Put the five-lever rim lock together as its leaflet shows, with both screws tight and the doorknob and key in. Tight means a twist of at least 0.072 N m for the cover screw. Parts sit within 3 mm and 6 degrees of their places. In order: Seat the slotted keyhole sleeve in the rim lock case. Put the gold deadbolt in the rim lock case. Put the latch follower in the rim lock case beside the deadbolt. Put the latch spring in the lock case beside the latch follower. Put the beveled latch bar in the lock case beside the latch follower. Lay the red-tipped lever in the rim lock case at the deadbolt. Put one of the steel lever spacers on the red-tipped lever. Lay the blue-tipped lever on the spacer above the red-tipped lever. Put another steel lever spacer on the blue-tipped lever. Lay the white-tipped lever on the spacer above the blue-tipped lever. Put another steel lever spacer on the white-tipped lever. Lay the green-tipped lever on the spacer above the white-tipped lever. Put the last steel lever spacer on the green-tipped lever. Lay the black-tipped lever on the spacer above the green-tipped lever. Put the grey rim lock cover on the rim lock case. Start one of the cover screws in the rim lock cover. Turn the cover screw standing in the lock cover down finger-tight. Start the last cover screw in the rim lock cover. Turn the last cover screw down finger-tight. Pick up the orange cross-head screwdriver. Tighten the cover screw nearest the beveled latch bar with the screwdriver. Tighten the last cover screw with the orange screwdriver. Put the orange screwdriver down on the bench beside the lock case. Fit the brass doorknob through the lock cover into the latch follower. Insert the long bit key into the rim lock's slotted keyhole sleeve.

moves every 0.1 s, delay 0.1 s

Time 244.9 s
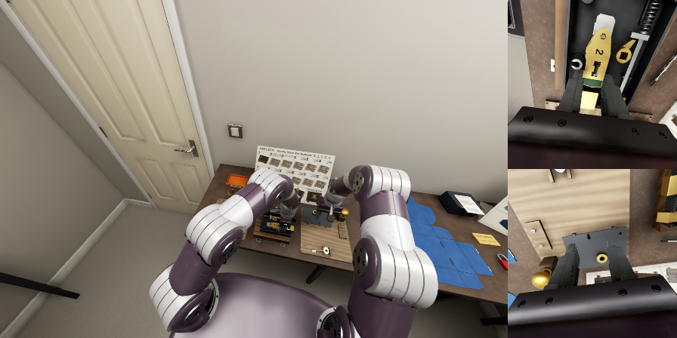C545 R583684353500600500402500519042e570572311 L536697350499600501519499598029e509583319

L499499499500500500505
hold
hold
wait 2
L498488499
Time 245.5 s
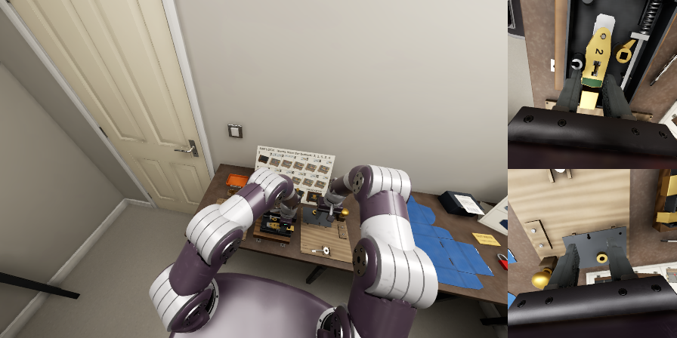C545 R583684353500600500402500519042e570572311 L536697350499600501519499598034e509583319

L494477499
L476477499500500499500
L456485498500500498500
L444493498499500498500
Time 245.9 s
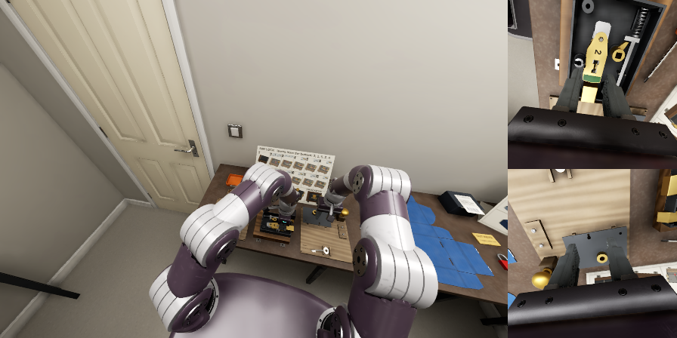C545 R583684353500600500402500519042e570572311 L530690350501600501519499598034e501574318

L440499498499500499500
L440502498499500499500
L440503498500500499491
L439503497500500499500
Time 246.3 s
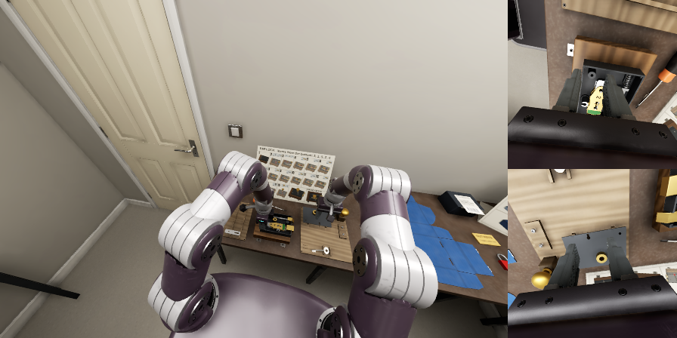C545 R583684353500600500402500519042e571572311 L505689349504600500519499598034e486569321

L440503497500500499500
L440505498500500499500
L442509498499500499500
L453517498499500499500e467514512
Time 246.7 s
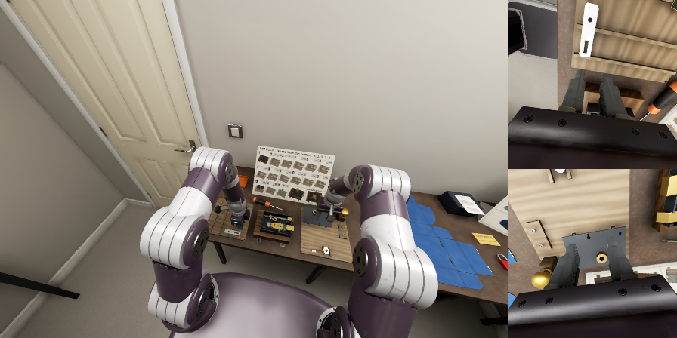C545 R583684353500600500402500519042e571572311 L480691349507600500519499598025e469570324

L464525498e476520514
L479525498e486522512
Re500502500 L491520499501500501500e495518508
Re501496505 L498511499e500509503
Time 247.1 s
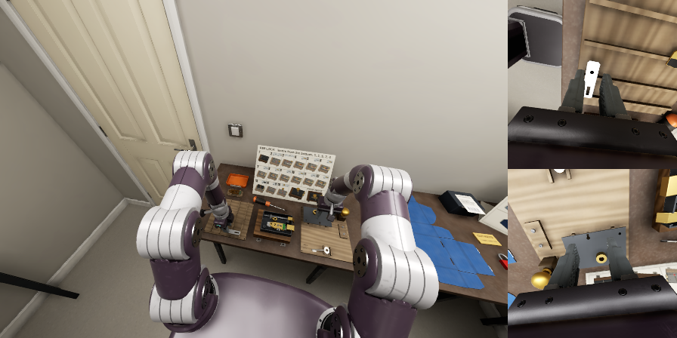C545 R583682353500600500402500519042e571570310 L467699348508600499519500598025e462576328

Re501497505 Le500504503
hold
hold
L500503499
